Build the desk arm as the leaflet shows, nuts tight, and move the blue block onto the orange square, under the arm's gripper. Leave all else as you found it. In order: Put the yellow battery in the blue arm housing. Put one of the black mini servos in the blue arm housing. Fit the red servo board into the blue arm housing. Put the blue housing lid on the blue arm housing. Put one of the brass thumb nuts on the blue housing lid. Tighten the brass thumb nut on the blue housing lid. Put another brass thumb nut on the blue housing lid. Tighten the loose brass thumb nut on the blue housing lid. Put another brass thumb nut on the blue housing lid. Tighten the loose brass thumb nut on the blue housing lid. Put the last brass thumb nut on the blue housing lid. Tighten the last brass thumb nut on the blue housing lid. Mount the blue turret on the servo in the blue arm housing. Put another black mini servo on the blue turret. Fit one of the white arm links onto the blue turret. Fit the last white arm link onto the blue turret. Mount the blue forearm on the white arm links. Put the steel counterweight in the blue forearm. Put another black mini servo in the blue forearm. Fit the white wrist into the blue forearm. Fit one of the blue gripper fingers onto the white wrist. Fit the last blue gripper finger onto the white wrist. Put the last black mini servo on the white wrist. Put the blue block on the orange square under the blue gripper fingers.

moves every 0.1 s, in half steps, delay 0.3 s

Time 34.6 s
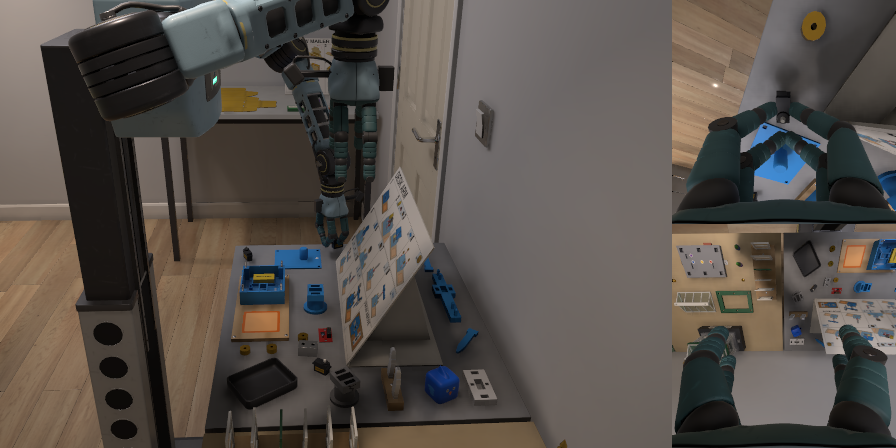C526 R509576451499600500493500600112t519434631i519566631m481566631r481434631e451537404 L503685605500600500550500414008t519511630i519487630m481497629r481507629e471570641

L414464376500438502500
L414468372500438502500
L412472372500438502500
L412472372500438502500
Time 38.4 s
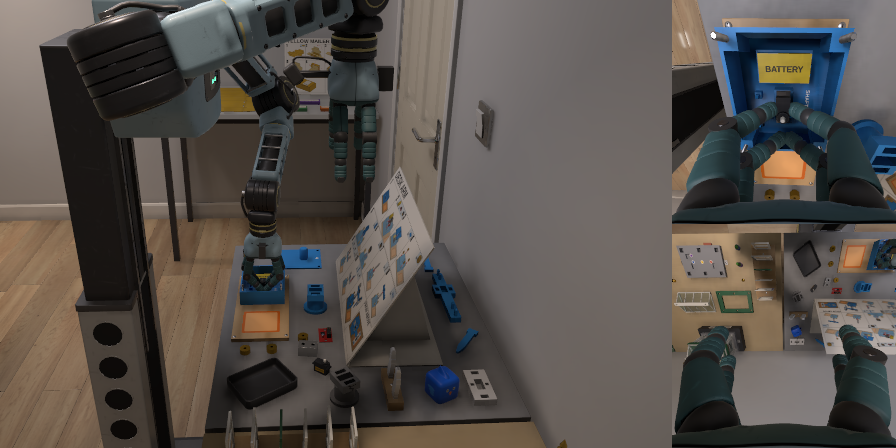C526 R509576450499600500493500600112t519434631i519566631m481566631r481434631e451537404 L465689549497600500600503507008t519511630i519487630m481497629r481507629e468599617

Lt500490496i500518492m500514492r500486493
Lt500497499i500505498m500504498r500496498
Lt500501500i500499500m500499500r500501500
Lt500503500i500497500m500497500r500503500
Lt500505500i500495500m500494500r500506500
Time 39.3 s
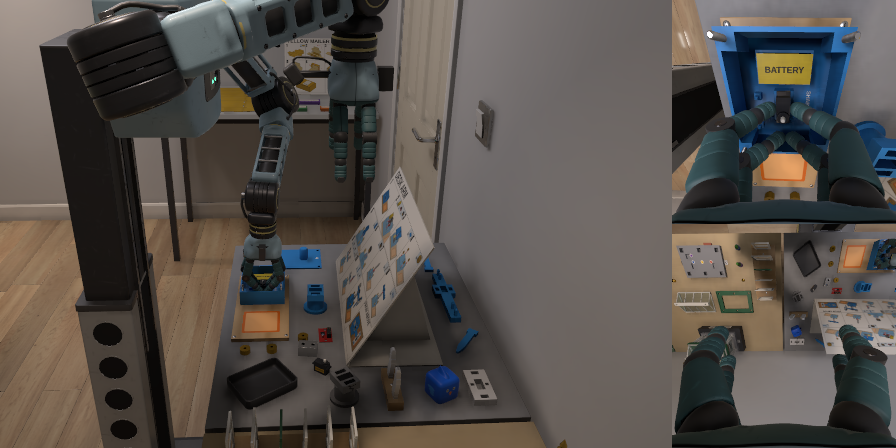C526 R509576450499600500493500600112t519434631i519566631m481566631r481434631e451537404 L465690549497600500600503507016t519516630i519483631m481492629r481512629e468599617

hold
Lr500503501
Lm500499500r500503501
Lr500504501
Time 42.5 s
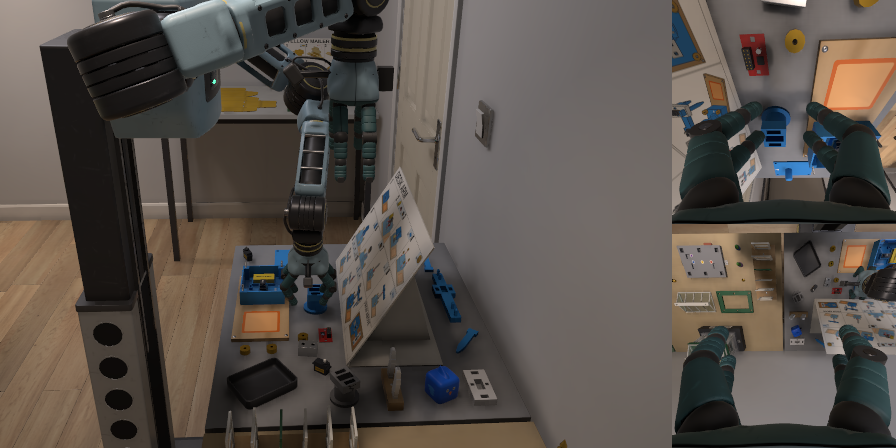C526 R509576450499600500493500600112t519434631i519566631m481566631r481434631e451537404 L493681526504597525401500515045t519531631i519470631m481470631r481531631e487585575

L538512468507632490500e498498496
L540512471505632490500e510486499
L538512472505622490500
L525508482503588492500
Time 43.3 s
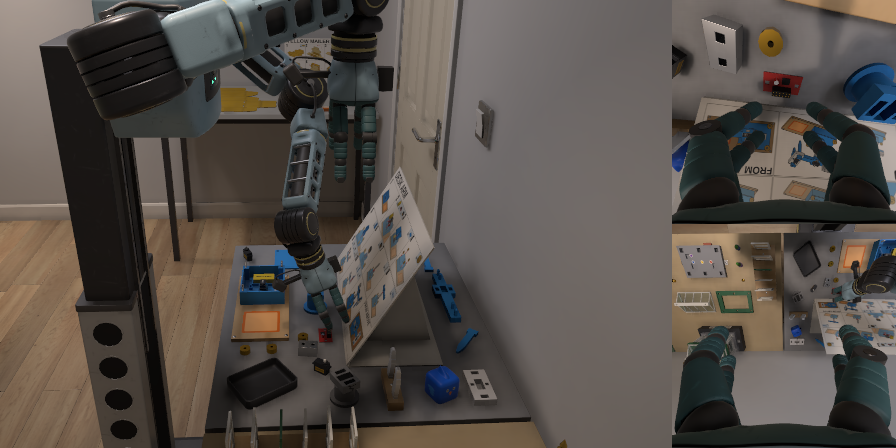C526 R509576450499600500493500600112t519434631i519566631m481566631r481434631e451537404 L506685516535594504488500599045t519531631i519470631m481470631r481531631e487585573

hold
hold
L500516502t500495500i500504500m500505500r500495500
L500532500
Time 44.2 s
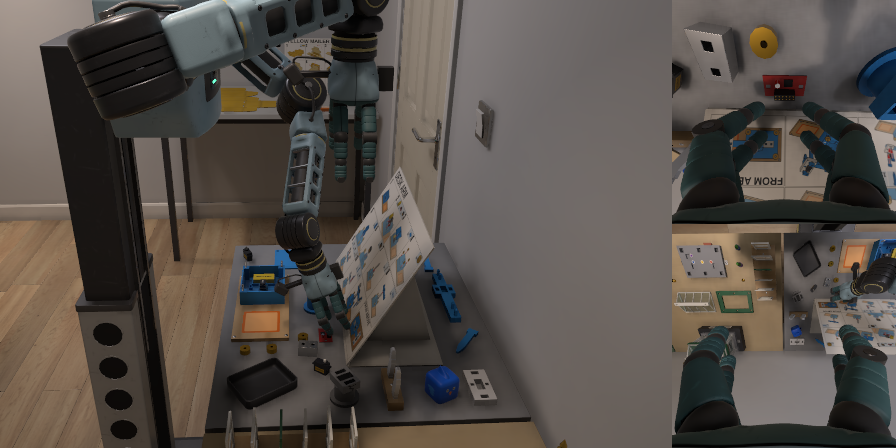C526 R509576450499600500493500600112t519434631i519566631m481566631r481434631e451537404 L507690515536593503493500600036t519526631i519474631m481474631r481526631e484588571

Lt500495500i500504500m500504500r500495500
Lt500495500i500504500m500504500r500495500
Lt500495500i500504500m500504500r500495500
Lt500499500i500499500m500504500r500495500
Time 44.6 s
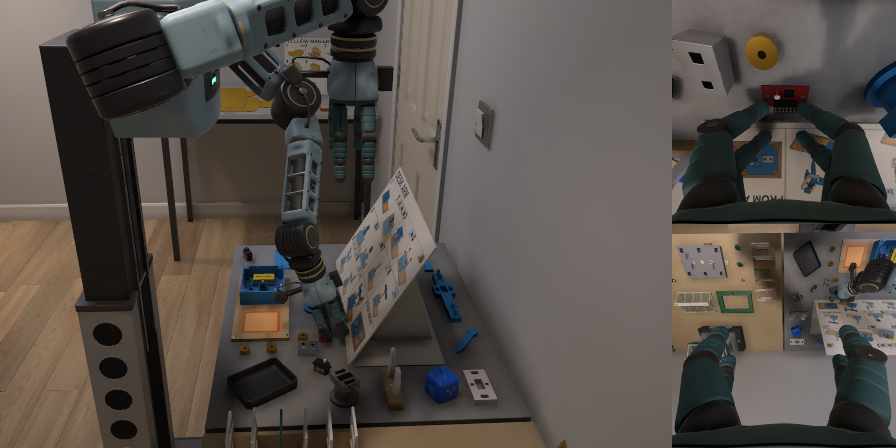C526 R509576450500600500493500600112t519434631i519566631m481566631r481434631e451537404 L506693515536593503493500600025t519519631i519478631m481479631r481520631e483589570

Lm500504500r500495500
Lm500504500r500495500
Lm500504500r500495500
Lm500504500r500495500
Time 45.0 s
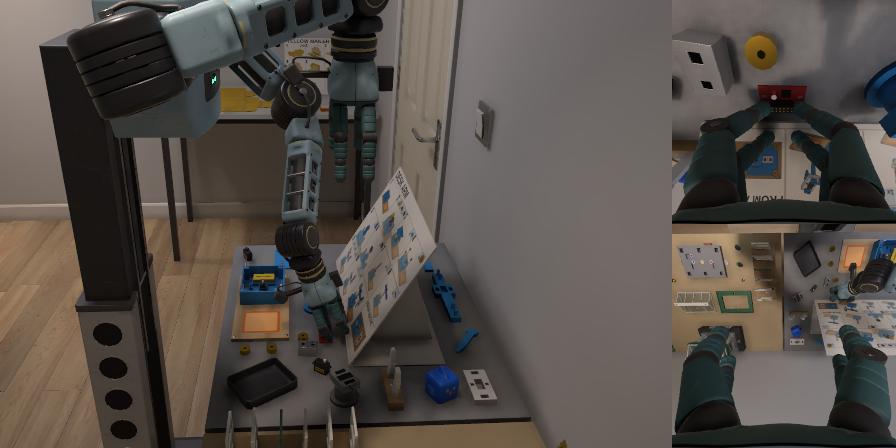C526 R509576450499600500493500600112t519434631i519566631m481566631r481434631e451537404 L507693515536593503493500600022t519517632i519478631m481483631r481515631e483589570

Lm500504500r500495500
Lm500499500r500495500
Lt500498500i500501500m500501500r500499500
Lt500493497i500510497m500508496r500492495
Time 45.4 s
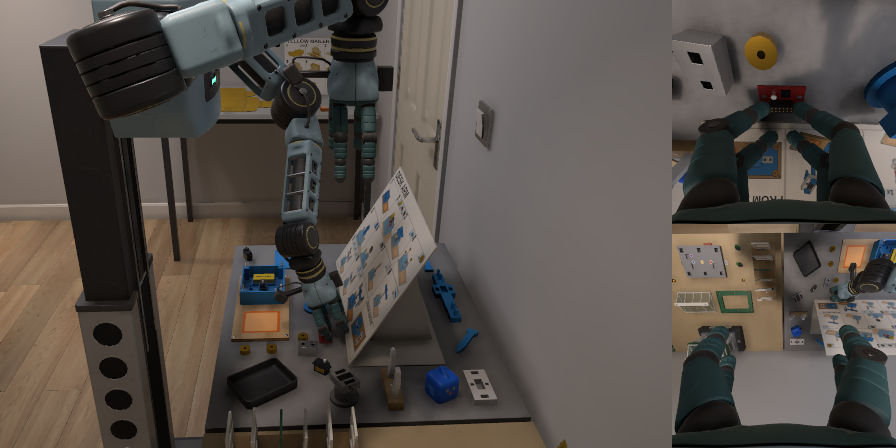C526 R509576450499600500493500600112t519434631i519566631m481566631r481434631e451537404 L506693515536593503493500600023t519517631i519478631m481487631r481510631e483589570

Lt500487495i500519494m500517492r500484491
Lt500487495i500520493m500517492r500484491
Lt500493497i500512496m500508497r500493496
Lt500495498i500509497m500505498r500496498
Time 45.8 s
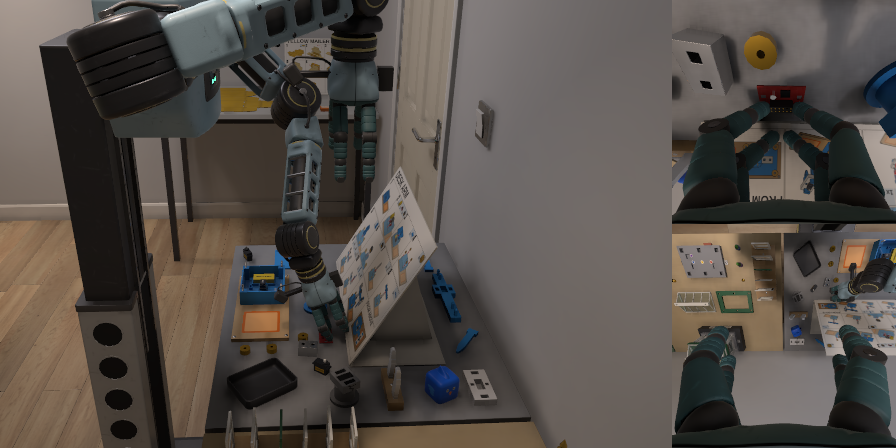C526 R509576450499600500493500600112t519434631i519566631m481566631r481434631e451537404 L507693516536593503493500600020t519515631i519479631m481491629r481504629e483589570

hold
Li500510497r500495498
hold
L498496502
L498478502
L498458502
L498440502
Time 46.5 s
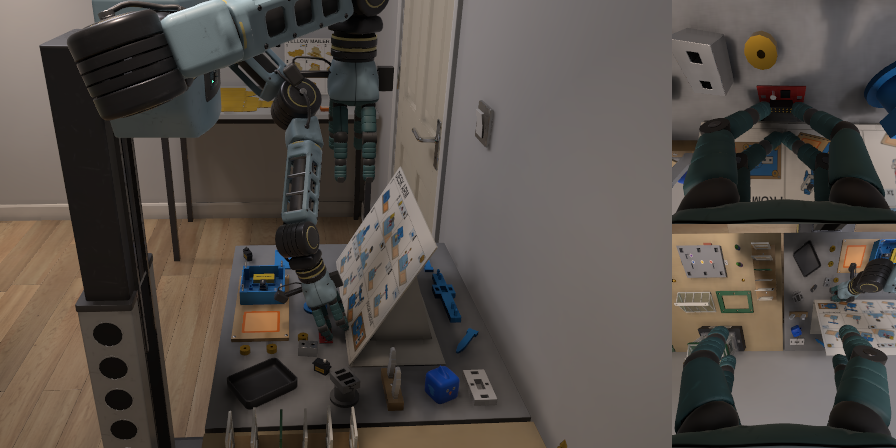C526 R509576450499600500493500600112t519434631i519566631m481566631r481434631e451537404 L507693515536593503493500600019t519515630i519479631m481492629r481504629e483589570

L500434502t500493498i500511497m500506498r500493497
L500448502t500492497i500513495m500509496r500491495
L500468502t500490496i500516494m500511495r500489494
L498486502500500500500t500489496i500518493m500513494r500487493
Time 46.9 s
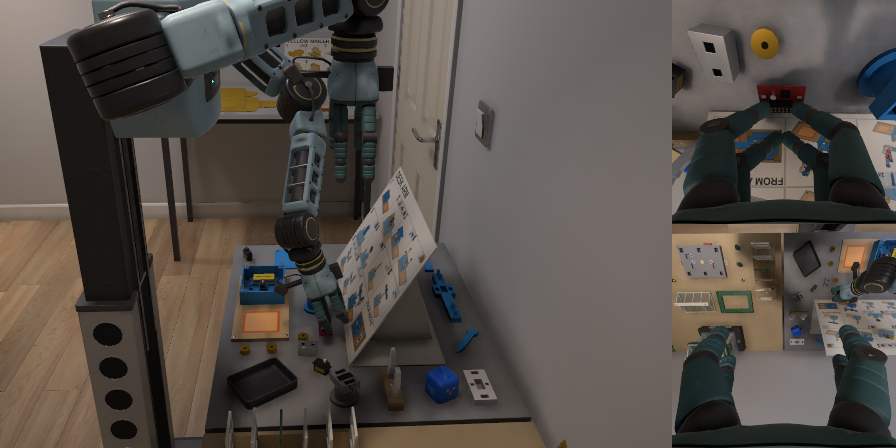C526 R509576450499600500493500600112t519434631i519566631m481566631r481434631e451537404 L507686516536593502493500600019t519515630i519479631m481492629r481504629e487585573

Lt500494498i500511497m500506497r500494497
Li500509497m500505498r500495498
hold
Li500510497 B499500500
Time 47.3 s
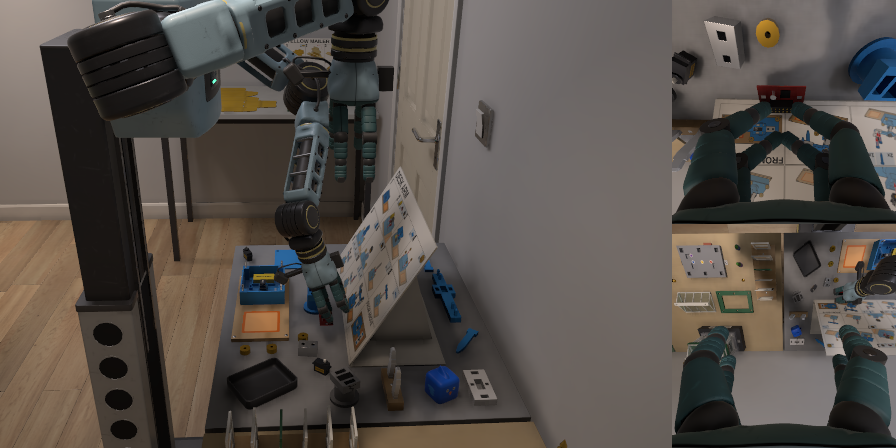C526 R509576450499600500493500600112t519434631i519566631m481566631r481434631e451537404 L507682515536593502493500600019t519515630i519479631m481491629r481504629e489582574

B491500500
B476500500
B460500501
B449500501
B445500501
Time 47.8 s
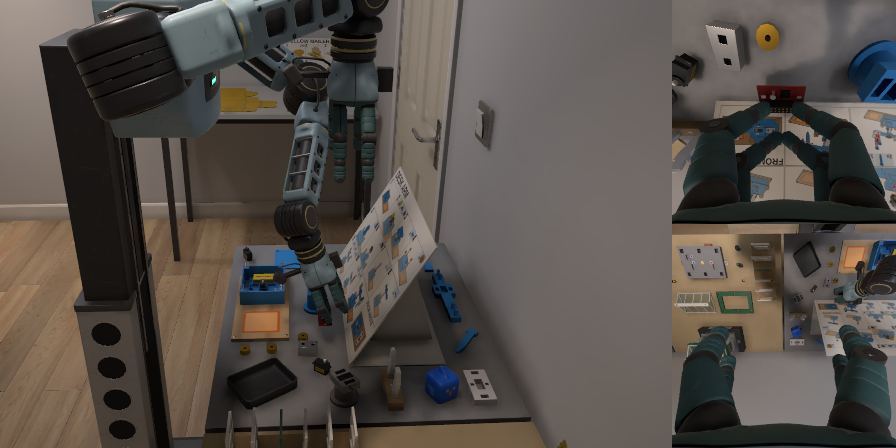C526 R508577450499600500493500600112t519434631i519566631m481566631r481434631e449537404 L505682515535593502493500600019t519515630i519479631m481491629r481504629e488582574

B448500500
B457500500
B472500500
hold
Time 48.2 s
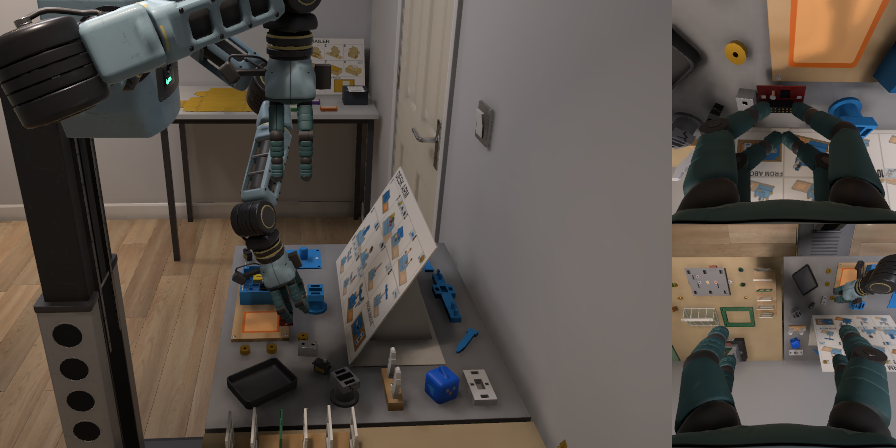C526 R482575449500600500493500600112t519434631i519566631m481566631r481434631e426538402 L480681514537593503493500600019t519515630i519479631m481491629r481504629e464582572

hold
hold
hold
hold
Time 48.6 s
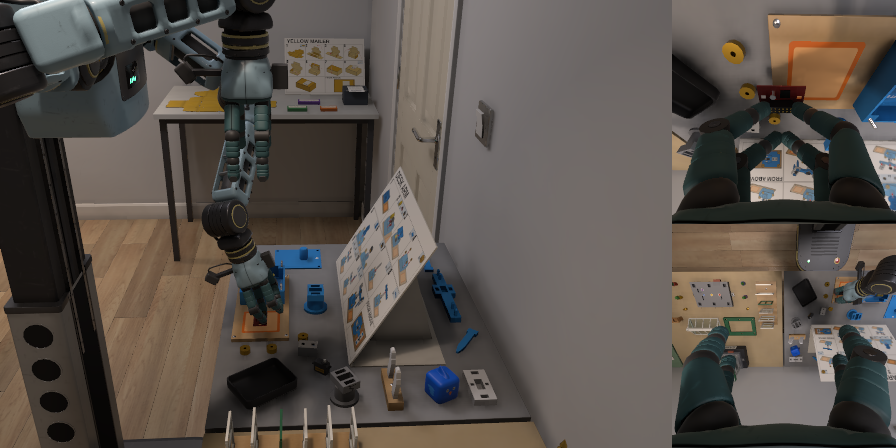C526 R476576448500600500493500600112t519434631i519566631m481566631r481434631e419536402 L474682513536593502493500600019t519515630i519479631m481491629r481504629e456582572

hold
L494496502
hold
hold
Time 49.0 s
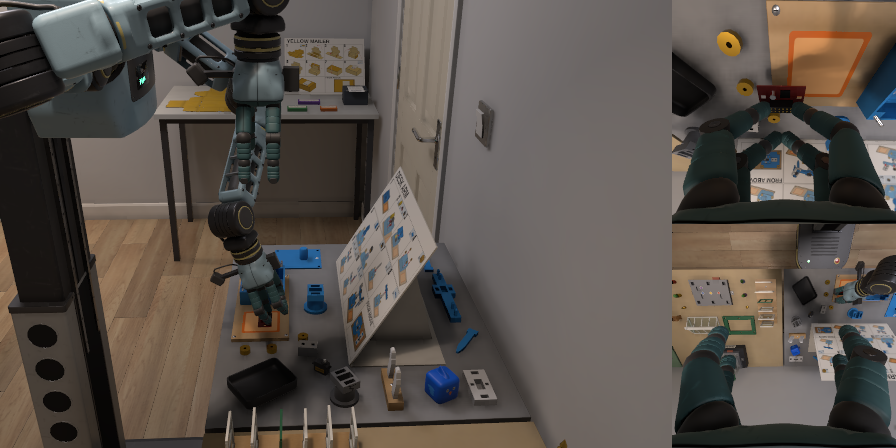C526 R478576449499600500493500600112t519434631i519566631m481566631r481434631e419537402 L475682514536593503493500600019t519515630i519479631m481491629r481504629e457582572

hold
hold
hold
L485488537
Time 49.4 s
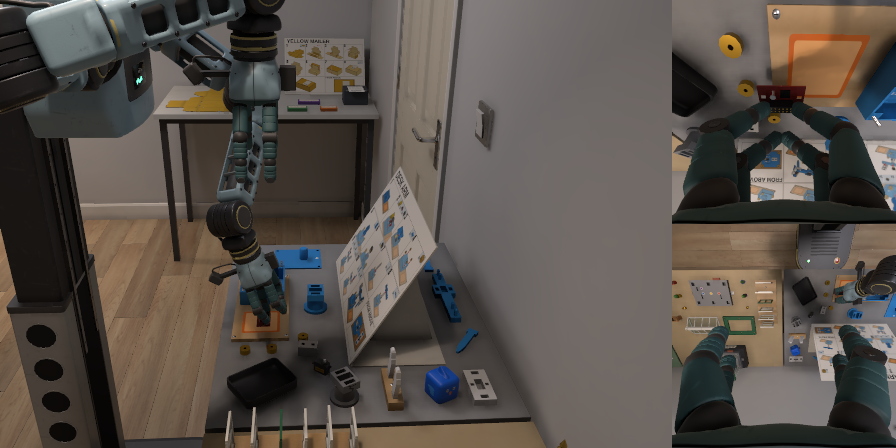C526 R478576448499600500493500600112t519434631i519566631m481566631r481434631e419537402 L475682514536593502493500600019t519515630i519479631m481491629r481504629e457582572

L475478572
L464468616
L457464639t500493498i500513496m500508497r500493496
L451468655t500492497i500515495m500510496r500490495
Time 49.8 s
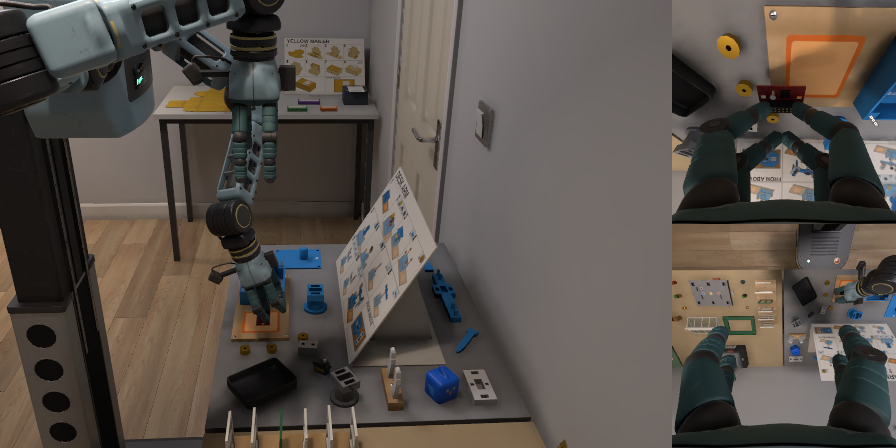C526 R477576448500600501493499600112t519434631i519566631m481566631r481434631e419537402 L473680517536593502493500600019t519515630i519479631m481491629r481504629e458581575

L449482655t500490497i500517494m500512495r500488494e506468619
L455520631t500489496i500519493m500514493r500486493e492496592
L465556600t500487495i500521491m500516492r500485491e480524559
L476558561i500522491m500517491r500484490e480532527
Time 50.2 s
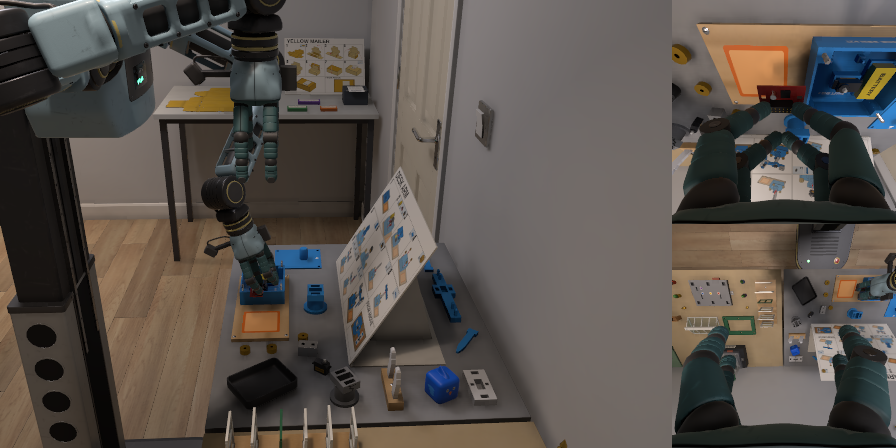C526 R477576449499600500493500600112t519434631i519566631m481566631r481434631e419537402 L467676539536593502493501600019t519515631i519480631m481492629r481503629e463574593

L488540531502500500500t500491497i500515495m500510495r500490495
L493516514t500490496i500517494m500512494r500488494
Lt500494498i500511497m500506497r500494497
Lt500495498i500510497m500505498r500495498
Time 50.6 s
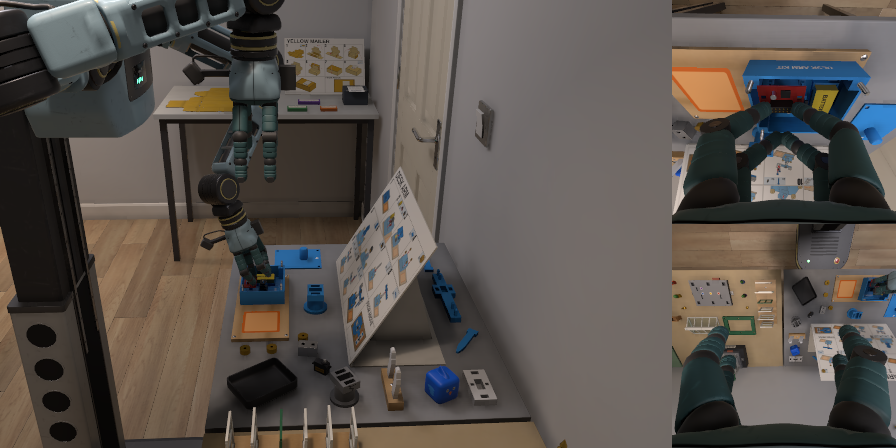C526 R477576449499600500493500600112t519434631i519566631m481566631r481434631e419537402 L463683551536593502493500600018t519515631i519480630m481492629r481503629e460577600

hold
hold
L500502502i500510497r500495497
L500506500
L500510498
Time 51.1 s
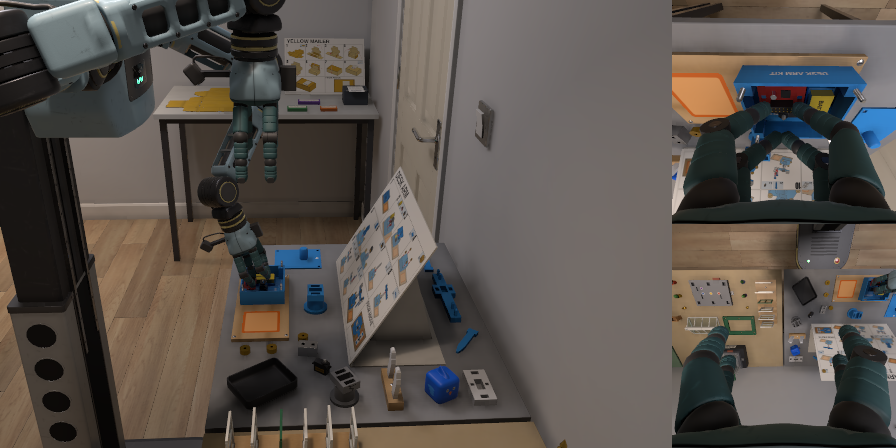C526 R477576449499600500493500600112t519434631i519566631m481566631r481434631e419537402 L462684552536593503493500600019t519515631i519480631m481491629r481504629e460577601

L500514498
L498514500
L498514502
L494514502
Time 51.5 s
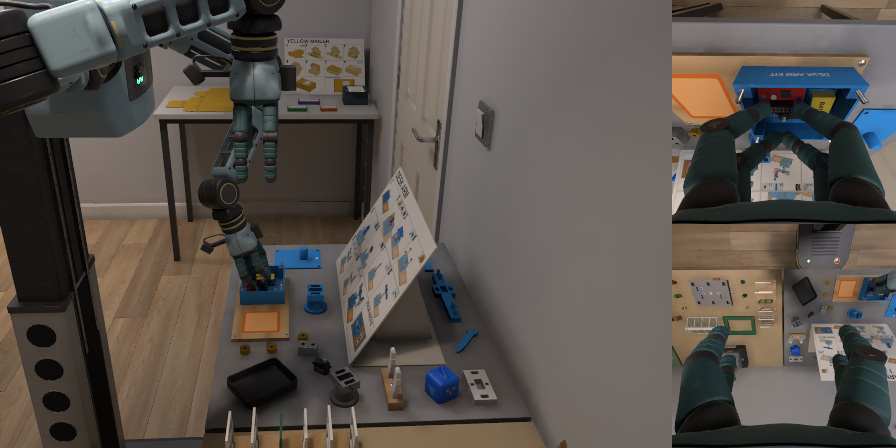C526 R477576448499600500493500600112t519434631i519566631m481566631r481434631e419537402 L463685552536593503493500600019t519515631i519480631m481491629r481504629e460578600

L492514501
hold
Lt500493498i500511496m500507497r500494497
Lt500492497i500513495m500509496r500491496
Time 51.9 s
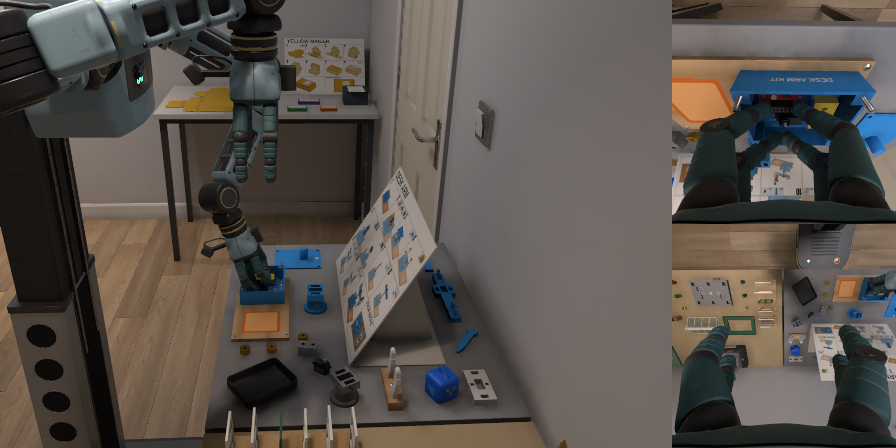C526 R477576449499600500493500600112t519434631i519566631m481566631r481434631e419537402 L462687552536593503493500600019t519515631i519480631m481491629r481504629e459580599

L498498502t500490497i500516495m500511495r500489495
Lt500490496i500516494m500512494r500488494
hold
hold
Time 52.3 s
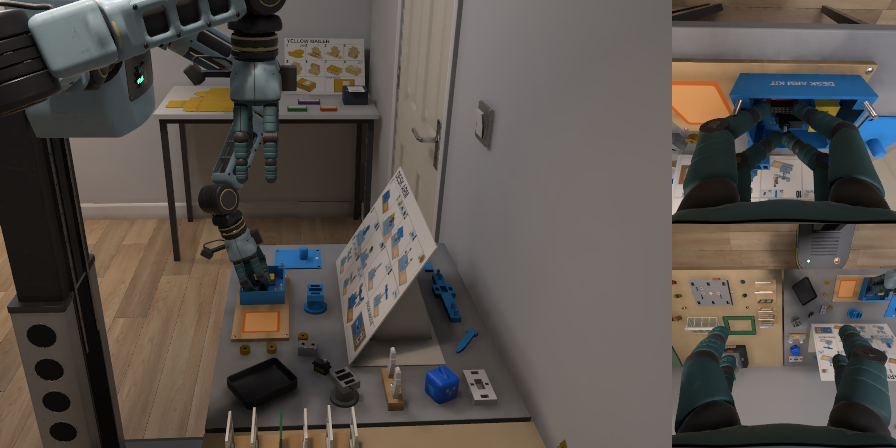C526 R477576448499600500493500600112t519434631i519566631m481566631r481434631e419537402 L462688552536593503493500600019t519515631i519480630m481492629r481504629e459580599

hold
hold
Lt500492497i500513495m500509495r500491495
L498500502500500500500t500497499i500505498m500504498r500497498
Lt500501500i500499500m500499500r500501500
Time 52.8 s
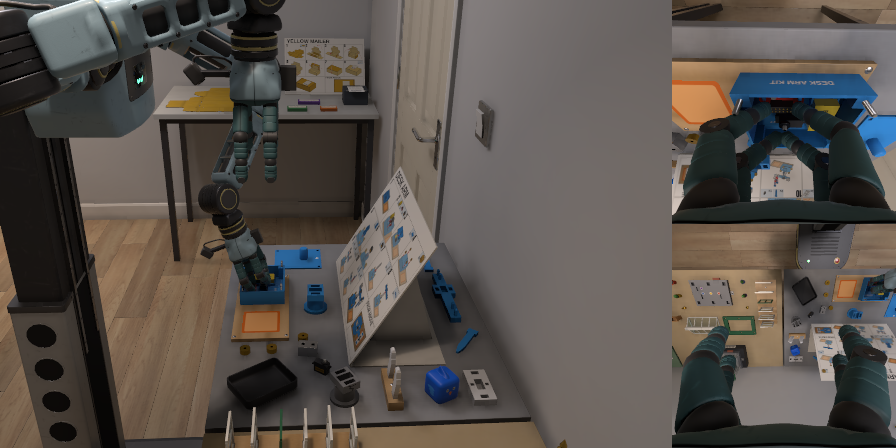C526 R477576449499600500493500600112t519434631i519566631m481566631r481434631e419537402 L462688552536593503493500600019t519515631i519480630m481492629r481503629e459580599

Lt500503500i500497500m500497500r500503500
Lt500505500i500495500m500495500r500505500
Lt500508500i500492500m500489501r500515501
Lt500506500i500490500m500489501r500516501
Lt500503500i500491500m500491501r500513501
Li500493501m500495501r500507501
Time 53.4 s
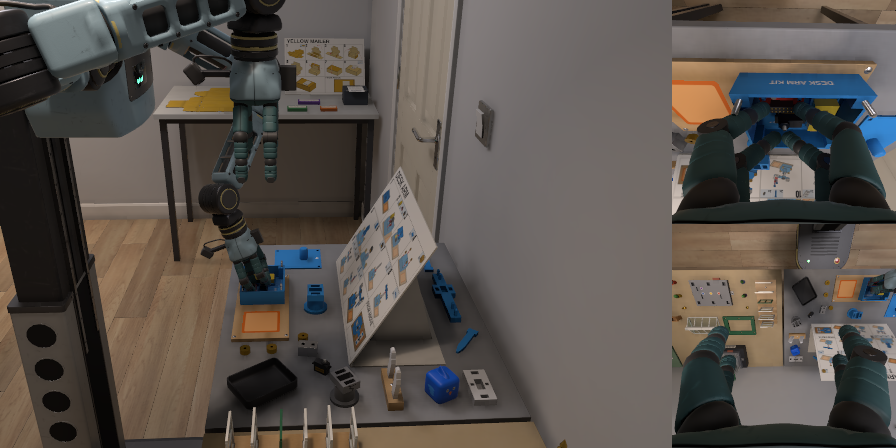C526 R477576449499600500493500600112t519434631i519566631m481566631r481434631e419537402 L463688552536593503493500600026t519519631i519476630m481488629r481507629e459580599

L498492500i500493501
L498482500
L498470500i500494501
L498462500r500501500
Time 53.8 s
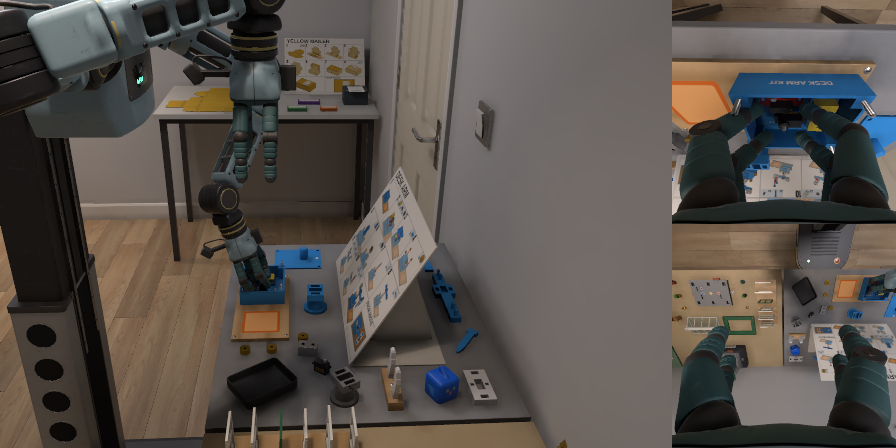C526 R477576449499600500493500600112t519434631i519566631m481566631r481434631e419537402 L462688552536593503493500600036t519524631i519471630m481478631r481522631e459580599

L498470500i500497501
L498480502i500502500
Li500507500
Li500511499
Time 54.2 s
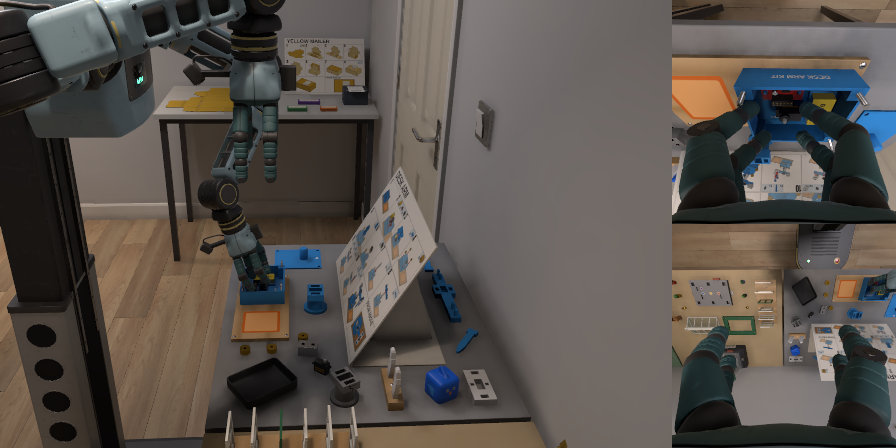C526 R477576448499600500493500600112t519434631i519566631m481566631r481434631e419537402 L462683552536593503493500600042t519524631i519465631m481477631r481523631e460577600

Li500510499
hold
L500502502i500503500
L502512500
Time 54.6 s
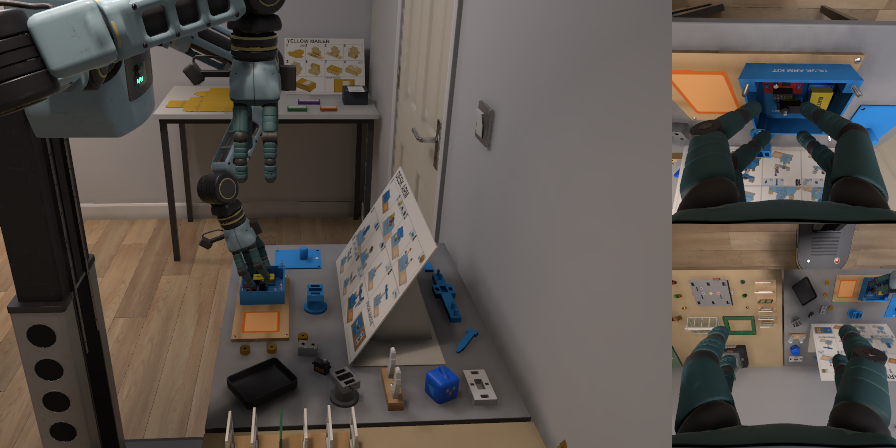C526 R477576449499600500493500600112t519434631i519566631m481566631r481434631e419537402 L462682552536593503493500600035t519524631i519472631m481477631r481523631e460576601

L504526498
L502532496
L500532498
L498522500
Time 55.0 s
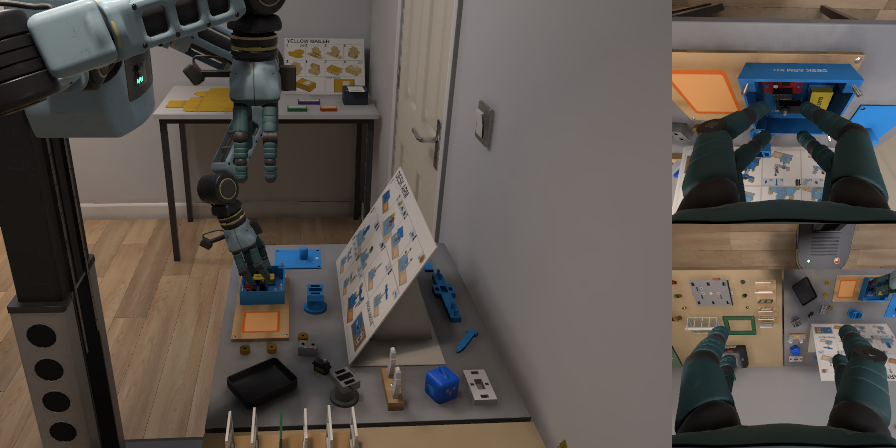C526 R477576448499600500493500600112t519434631i519566631m481566631r481434631e419537402 L463683552536593503493500600031t519524631i519476631m481477631r481523631e460577600

hold
hold
hold
hold
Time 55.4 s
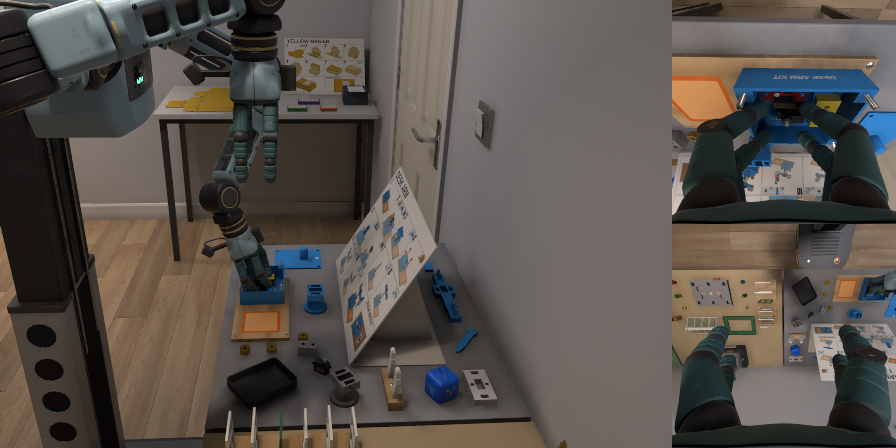C526 R477576448499600500493500600112t519434631i519566631m481566631r481434631e419537402 L463687551536593503493500600031t519524631i519477631m481477631r481523631e459580598

L498502500t500496500i500505500m500505500r500495500
L498506500
Lt500496500i500505500m500505500
Lt500496500i500505500m500505500r500495500
Lt500501500i500505500m500505500r500495500
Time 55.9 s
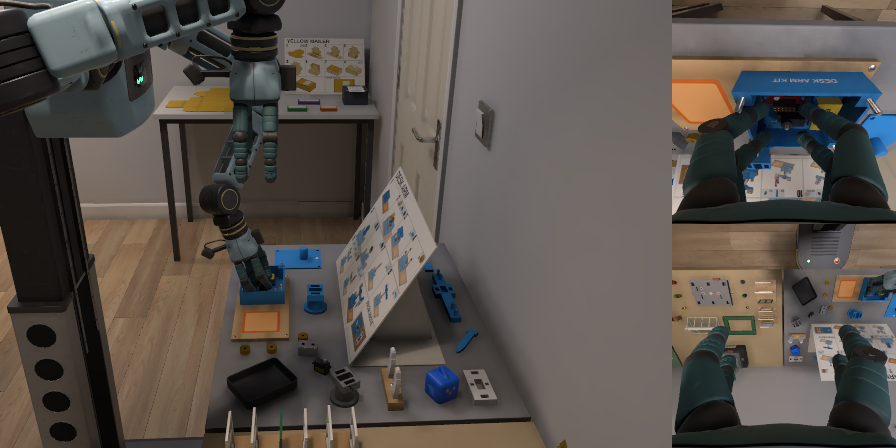C526 R477576449499600500493500600112t519434631i519566631m481566631r481434631e419537402 L463688551536593503493500600025t519521631i519480631m481480631r481520631e459580598

Lt500501500i500499500m500505500r500495500
Lm500505500r500495500
Li500499500m500505500r500495500
Lm500505500r500495500
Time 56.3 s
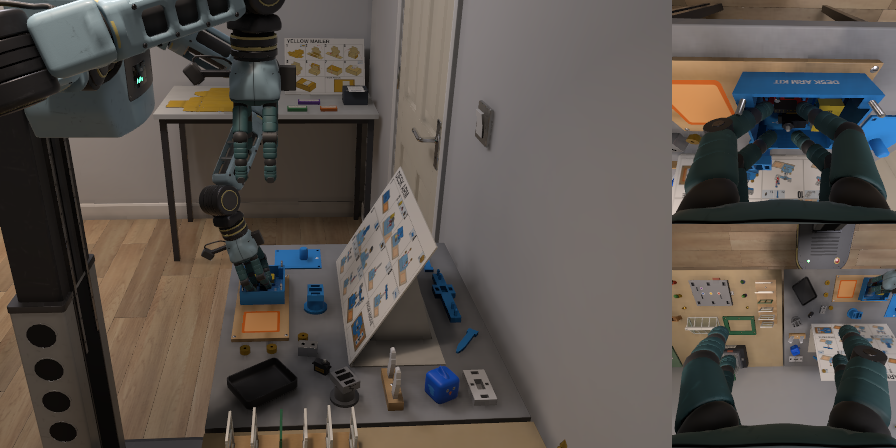C526 R477576448499600500493500600112t519434631i519566631m481566631r481434631e419537402 L463688551536593503493500600023t518521631i519482631m481486631r481515631e459580598

Lm500505500r500495500
Lm500505500r500495500
Lm500505500r500495500
Lt500497499i500504499m500504498r500496498
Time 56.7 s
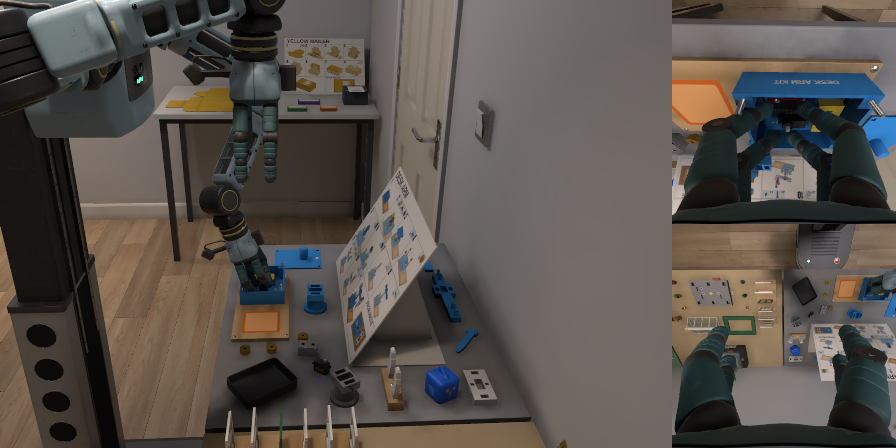C526 R477576448499600500493500600112t519434631i519566631m481566631r481434631e419537402 L463688551536593503493500600023t518521631i519481631m481491631r481509631e459580598

Lt500495498i500509497m500507496r500493496
hold
Lt500495499m500508497r500492497
Lt500494499i500509497m500509496r500491496
Lt500493498i500510497m500510495r500490495
Lt500493498i500512497m500511495r500489495
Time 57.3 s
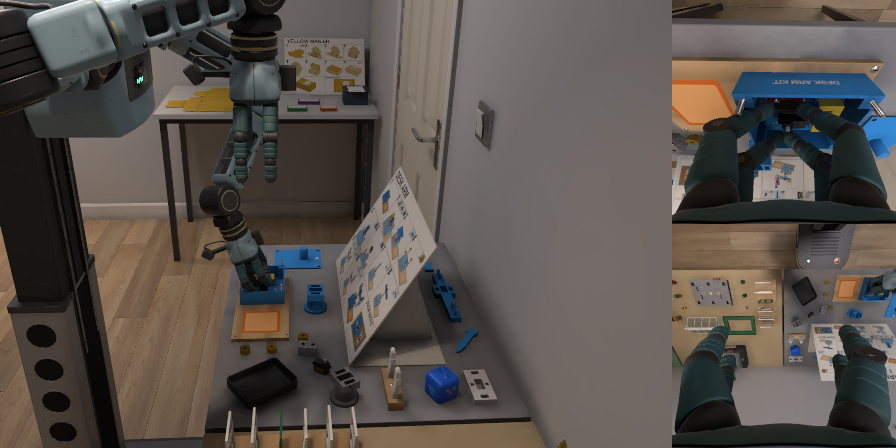C526 R477576448499600500493500600112t519434631i519566631m481566631r481434631e419537402 L463688551536593503493500600020t518519630i519483630m481494631r481506630e459580598

Lt500492498i500513496m500512494r500488494
Lt500491497i500514495m500514493r500487493
Lt500490497i500516494m500515492r500485492
Lt500489496i500517493m500516491r500484491
Lt500488496i500518493m500517491r500483491
L496500502i500519492m500518490r500482490
